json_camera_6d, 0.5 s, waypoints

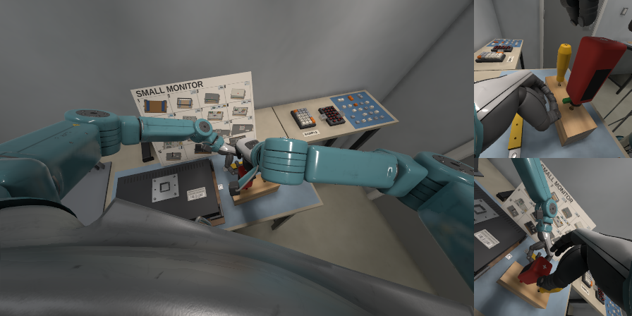R 26 23 480, 0 51 86, -33 -81 48, 62, tips 15 8 125, 21 85 125, 4 85 126. L 16 64 635, 22 94 25, -93 28 -24, 0, tips 17 -39 106, 19 -51 107, 6 -44 68. Base. Head 16 58. Camera 663, 0 -53 -85
{"right": {"position": [0.026, 0.023, 0.480], "rotation": [-0.945, 0.281, -0.169, -0.328, -0.813, 0.482], "gripper": 0.062, "thumb": [0.015, 0.008, 0.125], "index": [0.021, 0.085, 0.125], "middle": [0.004, 0.085, 0.126]}, "left": {"position": [0.016, 0.064, 0.635], "rotation": [0.296, 0.178, -0.939, -0.931, 0.276, -0.241], "gripper": 0.000, "thumb": [0.017, -0.039, 0.106], "index": [0.019, -0.051, 0.107], "middle": [0.006, -0.044, 0.068]}, "base": [0.000, 0.000, 0.000], "head": [0.272, 1.013]}

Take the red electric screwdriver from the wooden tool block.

{"right": {"position": [0.025, 0.063, 0.542], "rotation": [-0.948, 0.274, -0.164, -0.319, -0.814, 0.485], "gripper": 0.062, "thumb": [0.015, 0.008, 0.125], "index": [0.021, 0.084, 0.125], "middle": [0.004, 0.084, 0.126]}, "left": {"position": [0.016, 0.064, 0.635], "rotation": [0.295, 0.178, -0.939, -0.931, 0.276, -0.241], "gripper": 0.000, "thumb": [0.017, -0.041, 0.105], "index": [0.020, -0.050, 0.107], "middle": [0.006, -0.043, 0.069]}, "base": [0.000, 0.000, 0.000], "head": [0.273, 1.013]}
